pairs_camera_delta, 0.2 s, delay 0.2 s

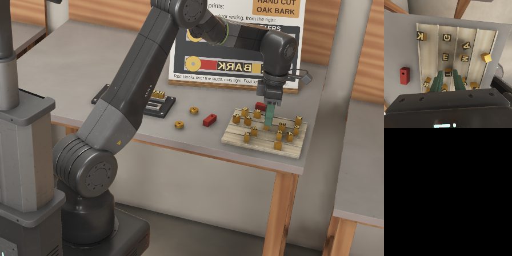R 219 -27 1831, -7 85 52, -10 51 -85, 24. Camera 1800, 7 -85 -52

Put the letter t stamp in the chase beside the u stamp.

position x=-1 y=+9 z=+6 grip=-12
